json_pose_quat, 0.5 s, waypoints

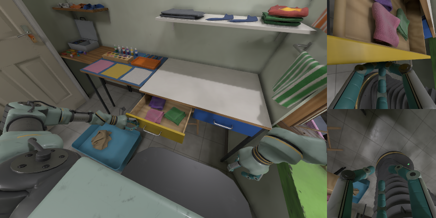R 333 -222 800, 0 1 -100, -100 1 0, 37, tips 0 -26 147, 24 13 147, -23 14 147. L 431 369 667, 49 -61 -62, 38 -49 79, 0, tips 0 8 146, 5 -3 146, -8 -3 147. Base. Head 22 48. Camera 96 30 1321, 62 25 -74, 37 -93 0
{"right": {"position": [0.333, -0.222, 0.800], "rotation": [0.003, -0.705, 0.710, 0.000], "gripper": 0.037, "thumb": [0.000, -0.026, 0.147], "index": [0.024, 0.013, 0.147], "middle": [-0.023, 0.014, 0.147]}, "left": {"position": [0.431, 0.369, 0.667], "rotation": [0.412, 0.850, 0.295, 0.145], "gripper": 0.000, "thumb": [0.000, 0.008, 0.146], "index": [0.005, -0.003, 0.146], "middle": [-0.008, -0.003, 0.147]}, "base": [0.000, 0.000, 0.000], "head": [0.383, 0.837]}

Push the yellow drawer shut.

{"right": {"position": [0.334, -0.222, 0.800], "thumb": [0.000, -0.027, 0.146], "index": [0.023, 0.013, 0.147], "middle": [-0.023, 0.013, 0.147]}, "left": {"position": [0.490, 0.370, 0.668], "rotation": [0.418, 0.830, 0.327, 0.171], "gripper": 0.020, "thumb": [0.000, -0.011, 0.135], "index": [-0.018, 0.011, 0.128], "middle": [0.018, 0.012, 0.127]}, "head": [0.381, 0.838]}
